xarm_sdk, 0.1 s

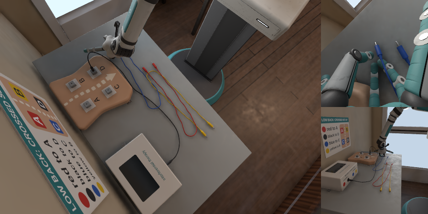R 524 -383 23, -15 -63 -76, 17 74 -65, 14, tips 0 -16 147, 113 -36 129, 9 12 147, -9 12 146, -113 -36 129. Base. Camera 828 105 804, -29 -10 -95, -64 76 11
arm.set_servo_cartesian([524.2, -383.1, 23.1, -139.7, -0.2, 167.2])
arm.set_gripper_position(77)
arm.move_thumb(0.0, -15.7, 146.9)
arm.move_index(112.9, -36.5, 129.0)
arm.move_middle(8.8, 12.0, 146.8)
arm.move_ring(-9.0, 11.9, 146.3)
arm.move_little(-113.2, -36.5, 128.6)
base.move(0.0, 0.0, 0.0)

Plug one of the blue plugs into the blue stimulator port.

arm.set_servo_cartesian([523.3, -383.7, 22.0, -146.9, -0.2, 167.2])
arm.set_gripper_position(184)
arm.move_thumb(0.0, -26.8, 146.9)
arm.move_index(113.2, -36.5, 128.7)
arm.move_middle(15.8, 21.6, 146.8)
arm.move_ring(-15.6, 21.4, 147.3)
arm.move_little(-113.2, -36.6, 128.6)
